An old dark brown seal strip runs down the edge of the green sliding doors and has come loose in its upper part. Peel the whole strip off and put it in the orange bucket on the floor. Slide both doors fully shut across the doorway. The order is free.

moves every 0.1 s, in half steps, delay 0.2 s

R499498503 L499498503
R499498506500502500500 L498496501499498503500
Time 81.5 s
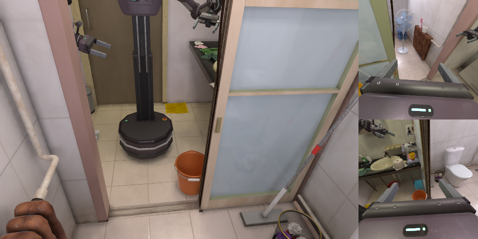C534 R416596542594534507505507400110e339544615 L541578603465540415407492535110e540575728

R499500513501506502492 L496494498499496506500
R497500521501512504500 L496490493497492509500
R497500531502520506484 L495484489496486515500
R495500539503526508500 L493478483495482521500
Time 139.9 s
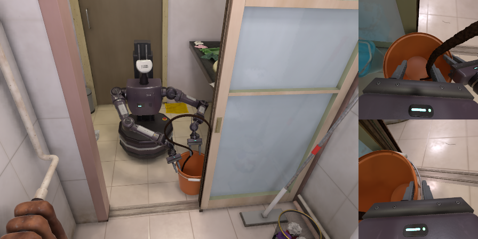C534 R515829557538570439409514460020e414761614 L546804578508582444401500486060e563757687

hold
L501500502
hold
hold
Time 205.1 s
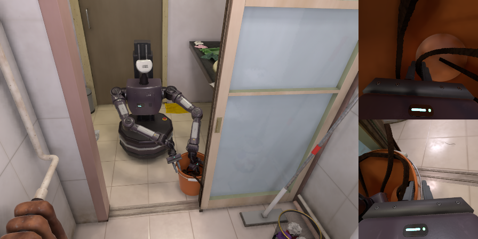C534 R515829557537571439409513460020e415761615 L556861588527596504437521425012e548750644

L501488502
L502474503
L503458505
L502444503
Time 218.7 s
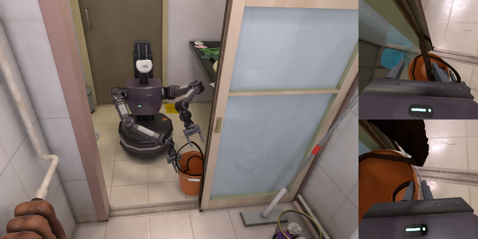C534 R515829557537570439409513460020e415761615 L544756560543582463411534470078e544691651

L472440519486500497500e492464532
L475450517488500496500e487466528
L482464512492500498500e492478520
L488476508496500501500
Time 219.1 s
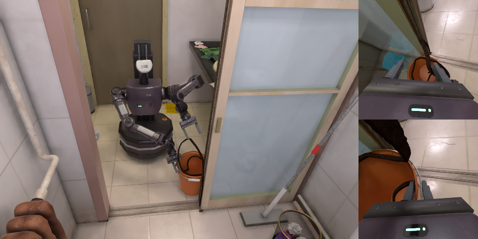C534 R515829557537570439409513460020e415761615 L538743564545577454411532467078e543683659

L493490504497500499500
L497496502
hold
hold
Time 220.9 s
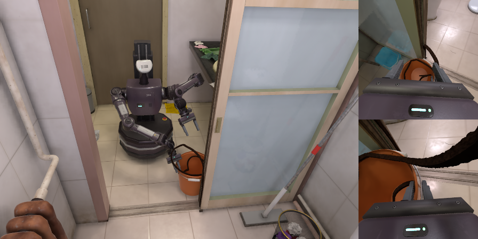C534 R515829557537570439409513460020e415761615 L537739564544575450418512444078e544683661

L499492498481472518497
L500492500479474519494
L503492501481474518500
L502492499481474518500
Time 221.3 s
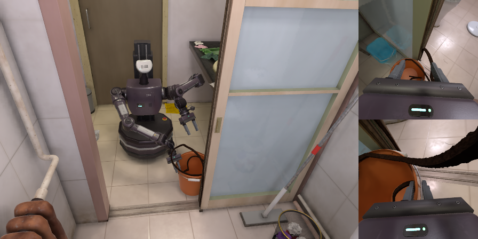C534 R515829557537570439409514460020e414761615 L537738564544573448431491428066e546685661

L499492498481472518500e496494501
L500492500481472518495e489484505
L500492500481474518500e493488504
L503494501481474518500e500500500
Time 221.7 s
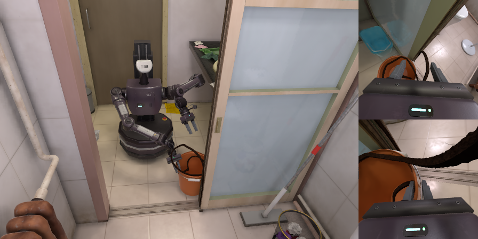C534 R515829557537570439409513460020e415761615 L538737564545572447450471418061e545683662

L503494501481472518500
L502492499481472518495
L502492499481474518500
L502492499480474516497
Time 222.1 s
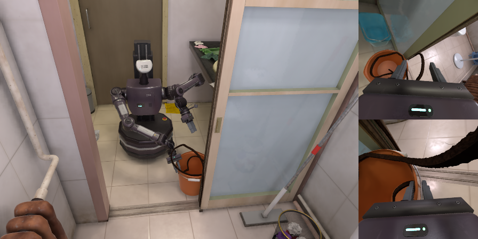C534 R515829557537570439409514460020e414761615 L539736563546571446473453416056e545683662

L500492500480474516500
L500492500481474518500
L503492501481472518500
L503492501481472518495e492492498
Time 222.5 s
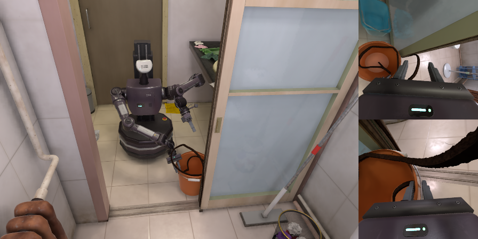C534 R515829557537570439409513460020e415761615 L539735563547569445497439421053e546684662

L500492500481474518500e490490500
L500490500481474518500e495496496
L502492499481474518500e497500495
L501494502482476517497e493494497
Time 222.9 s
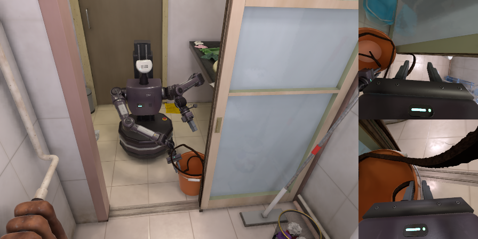C534 R515829557537570439409513460020e415761615 L540733563549567445522429433048e545683662

L501494502486482512500
L500494500492488506500
L500498500497494502500
L498498501
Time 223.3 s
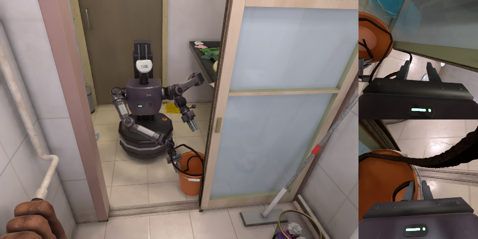C534 R515829557537570439409513460020e415761615 L540732562551566445538426445045e544682661

hold
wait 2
L498502501
Re496510498 L498508501e499512498
R498494501e492518496 L498514501e499520498
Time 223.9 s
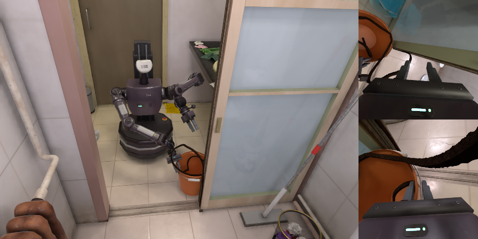C534 R515829557537570439409513460020e415761615 L540733562551566446539426445045e544682661

Re493520493 L498520501e499526498
R500494500e494520492 L498526501e501530497
Re493524493 L498530501e501534497
Re493528493 L498534501e502538499
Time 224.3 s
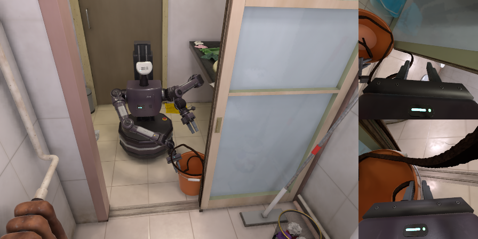C534 R515829558537571440409513460020e413765613 L540738562551566446539426445045e544687661

R500496500499500498500e494528492 L499536503e502540499
Re496528493 L499538503e501542497
Re497528495 L498536501e499540498
Re498530494 L498536501e499540498
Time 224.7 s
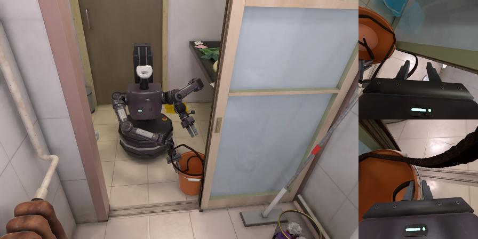C534 R515829557537571440409514460020e412771611 L540746562551566446539426445045e544696661

Re498528494 L498532501e499538498
Re499524496 L498528501e501534497
R500498500e499520498 L498522501e501528497
Re499516498 L498518501e501522497
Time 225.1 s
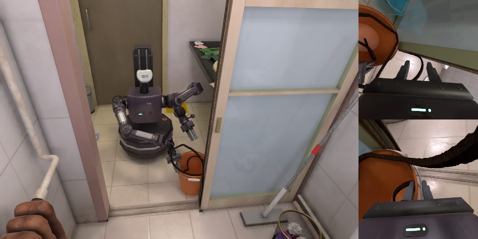C534 R515829557537571440409514460020e411777610 L540754562551566445539426445045e544704661

L498512501e501516497
L498506501e499508498
hold
hold
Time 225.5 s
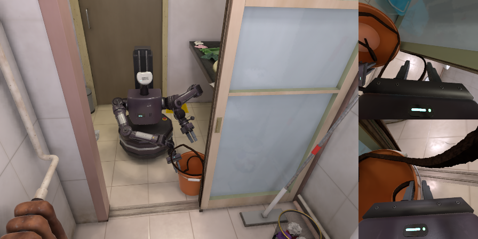C534 R515829557537571440409514460020e411779610 L540757562551566446539426445045e544707661

L501500497497504502500
L502502496492508506500
L506504491486512512500
L505506487481516515500
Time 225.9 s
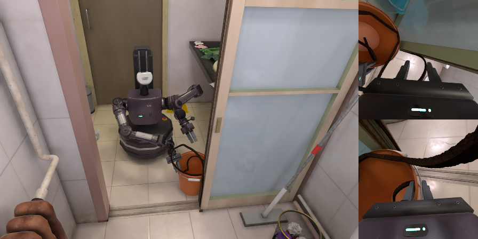C534 R515829557537571440409514460020e411779610 L541758562548566442539425446045e546709663

L506508484478518517500
L506508484475520517500e560578542
L507508486475522517500e558592543
L510508486475520517500e547588545
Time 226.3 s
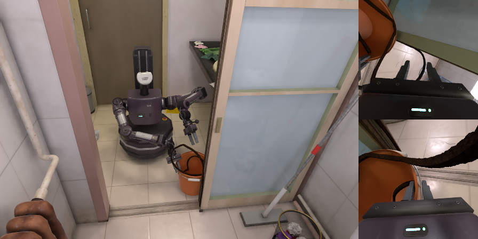C534 R515829557537571440409514460020e411779610 L542760558531561427542422453045e558721672

L507504486475520517500e534576547
L507506486478520517500
L508506487478520517500
L508506487475522517500
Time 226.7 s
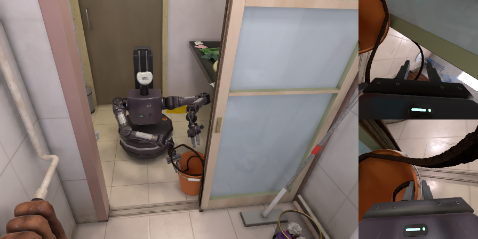C534 R515829557537571440409514460020e411779610 L544762555512549414546420460045e566738682

L507504488475522517500
L508504490475520517500
L508504490475520517500
L509504489476520518500
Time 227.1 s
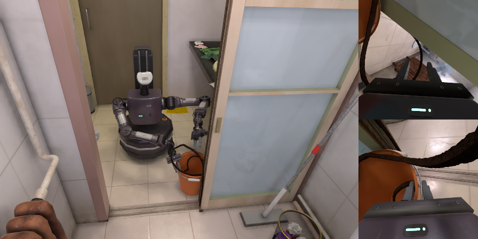C534 R515829557537571440409514460020e411779610 L546763552492533406550420467045e568749690

L508502490476520518500
L507502493477518516500
L506500494483514511500
L502500496490508507500
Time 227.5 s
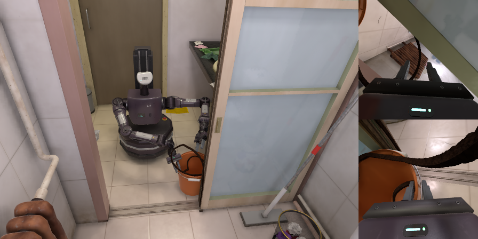C534 R515829557537571440409514460020e411779610 L548765550475514404557422473045e568752692

L500498500495504503500
hold
hold
hold
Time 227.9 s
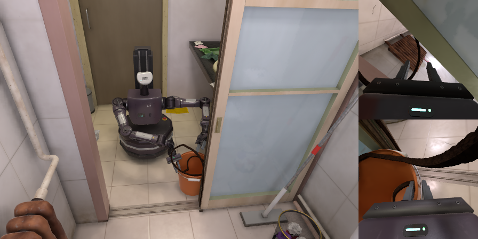C534 R515829557537571440409514460020e411779610 L549765549471509405558423474045e568752692

L496498491
L493498478
L488500467
L485502460
L484502455
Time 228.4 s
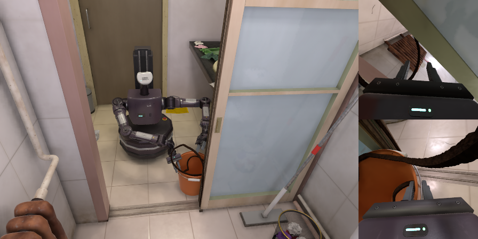C534 R515829557537571440409514460020e411779610 L548765546471509405558423475045e568750687

L485502457
L489500466
L492498477
L495498489
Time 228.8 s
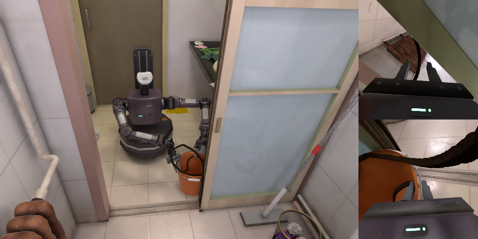C534 R515829557537571440409514460020e411779610 L545766536470509405558423474045e567746677

L498498497
L498498501
hold
L498496501499500498460
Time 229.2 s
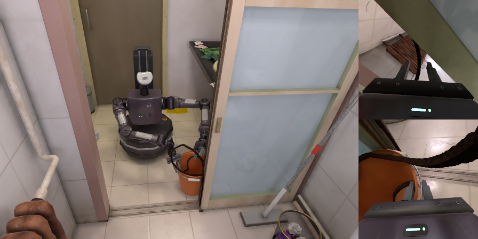C534 R515829557537571440409514460020e411779610 L544766534471509405558423475045e566746675

L498498501500500500460
L498498501500500500460
hold
L498498501500500500467
hold
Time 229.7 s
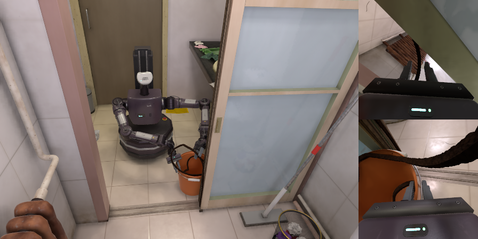C534 R515829557537571440409514460020e411779610 L544766534471509405558423475018e566746675

hold
hold
hold
hold
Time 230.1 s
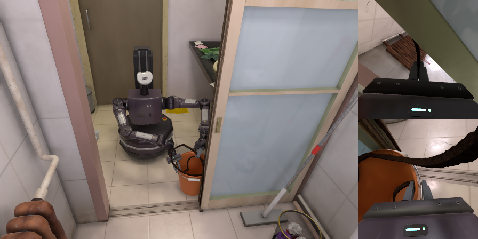C534 R515829557537571440409514460020e411779610 L544766534471509405558423475004e566746675

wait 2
L490496500
L478496496502502499500
L457496490504502499500
L439492485506504498500
L423490482508506497500
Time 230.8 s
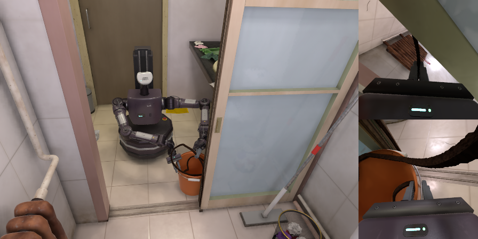C534 R515829557537571440409514460020e411779610 L541767533470510405558423473004e566745673

L413488482508506497500
L409488480508506497500
L411488478508506497500
L412488480508506497500
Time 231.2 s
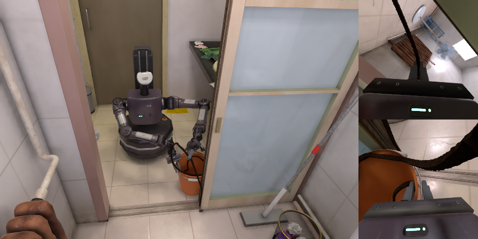C534 R515829557537571440409514460020e411779610 L524766529467517407556424466004e563741665

L413490482508504497500e472474451
L414494483508504497500e469474451
L419500484507506496500e470480455
L423504487505504497500e470488455
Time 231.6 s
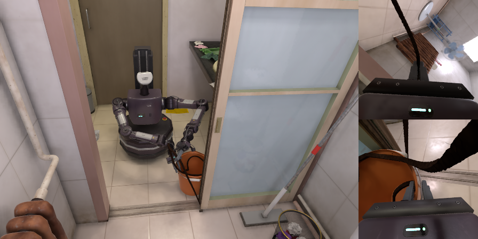C534 R515829557537570440409514460020e411779610 L505764524464523410553425460004e557736655

L423504487503504498500e468490456
L423504487502504496500e465490456
L426504487504504495500e462488458
L428500491502504496500
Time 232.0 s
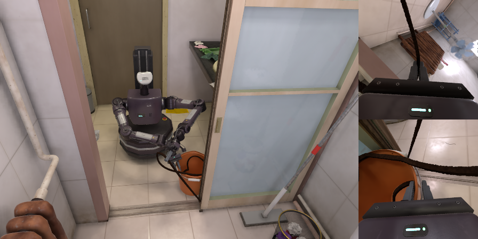C534 R515829557537570440409514460020e411779610 L488766521462527412550426456004e550733646

L437492492501504497500
L454476500
L470456509498500501500
L488434518498496504500e500478510
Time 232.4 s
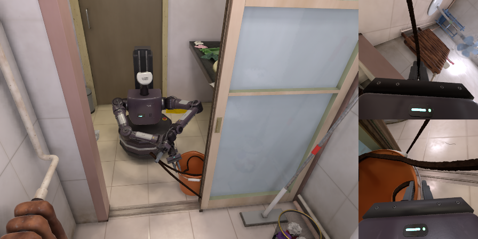C534 R515829557537570440409514460020e411779610 L474766518460529413547425453004e544731640

L503422522496496505500e507474522
L512412525493496504500e512474528
L515412526493496504500e514482527
L512410525494494506500e511482527
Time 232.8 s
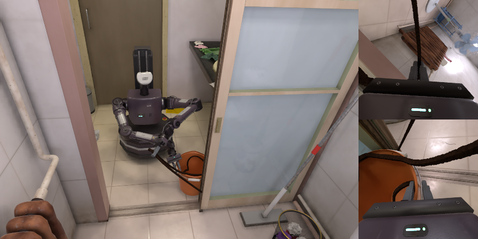C534 R515829557537570440409514460020e411779610 L472751522462526411550425457004e545725645

L512412525493494507500e508480526
L514410527493494507500e508480526
L514410527493494507500e506482523
L511420524493496504500e503484519
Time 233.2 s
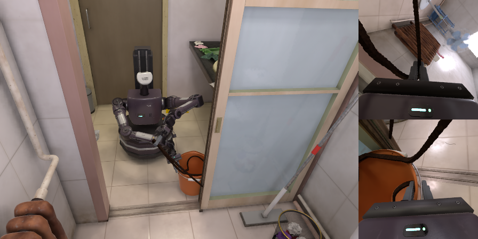C534 R515829557537570440409514460020e411779610 L476732528465520409555426462004e548721651

L511434519495496503500
L507452514498496504500
L503468508498498504500
L499484503
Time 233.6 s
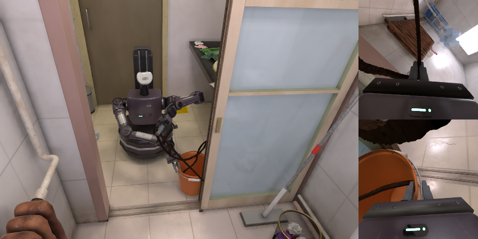C534 R515829557537570440409514460020e411779610 L479716532467515407559426467004e548718655

hold
hold
hold
hold
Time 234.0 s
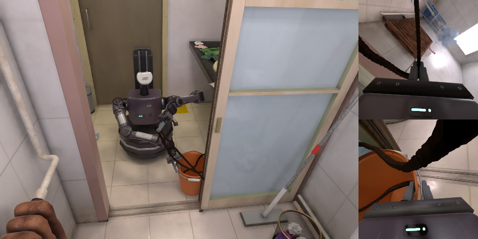C534 R515829557537570440409514460020e411779610 L479714533467515407560427468004e548718655

hold
hold
hold
hold
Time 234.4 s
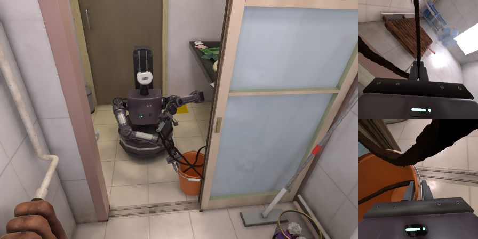C534 R515829557537570440409514460020e411779610 L479714533467515407560427468004e548718655

hold
hold
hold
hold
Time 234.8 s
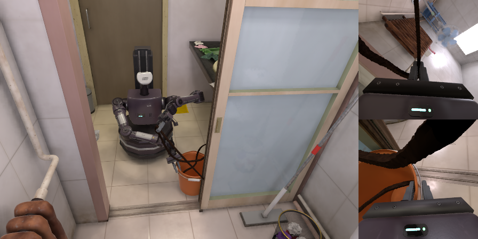C534 R515829557537570440409514460020e411779610 L479714533467515407560427468004e548718655

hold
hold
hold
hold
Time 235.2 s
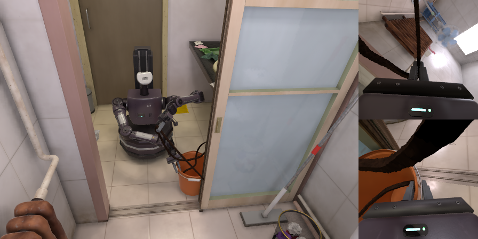C534 R515829557537570440409514460020e411779610 L479714533467515407560427468004e548718655

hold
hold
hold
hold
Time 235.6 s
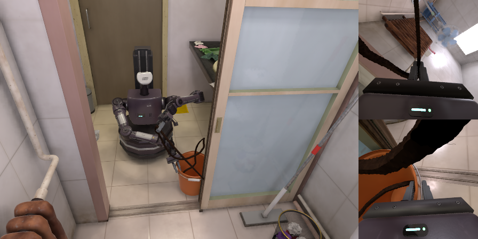C534 R515829557537570440409514460020e411779610 L479714533467515407560427468004e548718655

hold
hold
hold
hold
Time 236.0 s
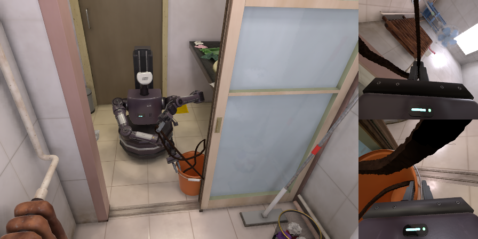C534 R515829557537570440409514460020e411779610 L479714533467515407560427468004e548718655

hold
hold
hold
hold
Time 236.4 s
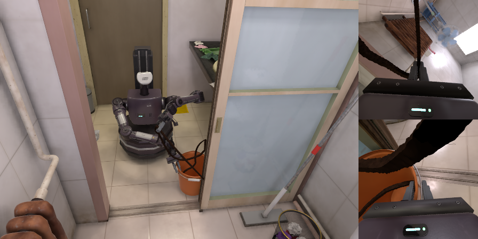C534 R515829557537570440409514460020e411779610 L479714533467515407560427468004e548718655

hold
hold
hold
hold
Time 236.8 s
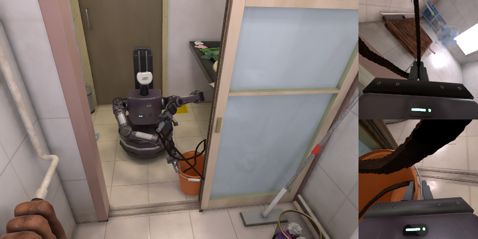C534 R515829557537570440409514460020e411779610 L479714533467515407560427468004e548718655

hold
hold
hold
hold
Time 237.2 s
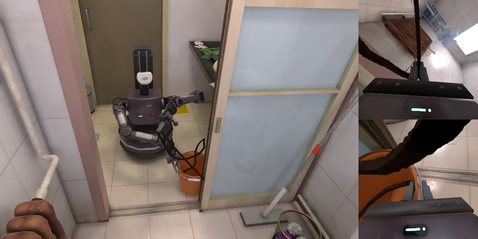C534 R515829557537570440409514460020e411779610 L479714533467515407560427468004e548718655

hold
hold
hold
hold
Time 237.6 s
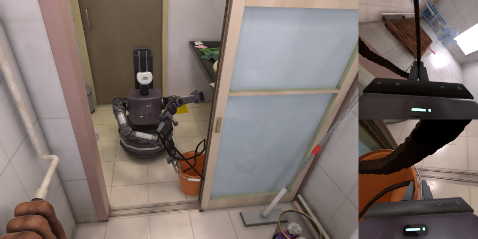C534 R515829557537570440409514460020e411779610 L479714533467515407560427468004e548718655

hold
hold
L487496499
L472498495499500503500
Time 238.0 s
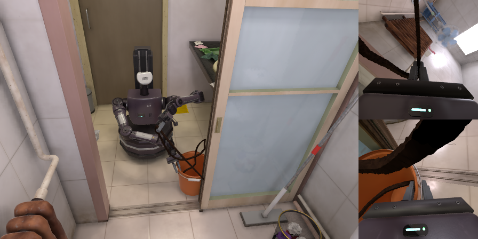C534 R515829557537570440409514460020e411779610 L479714533467515407560427468004e548718655

L451498485501500504500
L435498479502502506500e460486462
L424498477503502508500e452484458
L422496478501502509500e449488457
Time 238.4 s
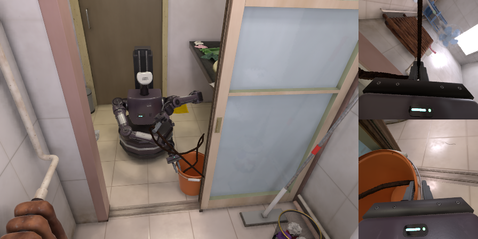C534 R515829557537570440409514460020e411779610 L469714530466515407562429466004e543715650

L421498476501502509500e445492455
L421500476503502508500e444496456
L422498478503502508500e443496459
L429496478500500507500
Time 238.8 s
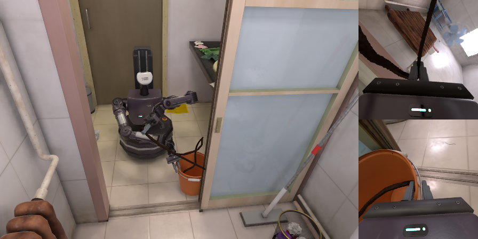C534 R515829557537570440409514460020e411779610 L452714524464515408565433464004e531713641

L448498484501500504500
L467500491502500503500
L483498497
hold
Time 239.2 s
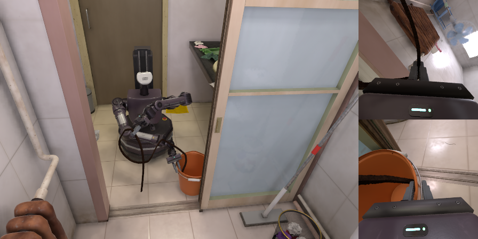C534 R515829557537570440409514460020e411779610 L441713520463514408568436463004e522712635

L501498502
hold
hold
hold
